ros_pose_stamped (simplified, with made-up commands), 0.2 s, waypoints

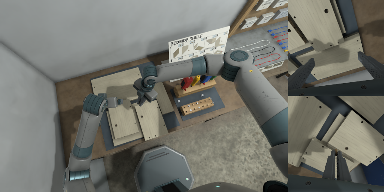R 551 51 996, -13 25 -96, -90 -44 1, 6. L 600 218 1036, 33 -9 -94, 25 97 0, 128. Base. Camera 301 112 1810, 33 -11 -94, -31 -95 0
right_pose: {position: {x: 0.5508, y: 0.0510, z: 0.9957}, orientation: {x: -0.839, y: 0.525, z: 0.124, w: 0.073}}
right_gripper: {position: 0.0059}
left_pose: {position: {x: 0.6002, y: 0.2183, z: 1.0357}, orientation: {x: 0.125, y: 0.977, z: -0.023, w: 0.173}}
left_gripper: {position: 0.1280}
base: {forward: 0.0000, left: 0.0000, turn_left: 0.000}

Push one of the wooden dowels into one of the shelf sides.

right_pose: {position: {x: 0.5783, y: 0.1157, z: 0.9437}, orientation: {x: -0.705, y: 0.691, z: 0.115, w: 0.108}}
right_gripper: {position: 0.0000}
left_pose: {position: {x: 0.6002, y: 0.2183, z: 1.0357}, orientation: {x: 0.128, y: 0.976, z: -0.022, w: 0.176}}
base: {forward: -0.0001, left: 0.0001, turn_left: 0.000}
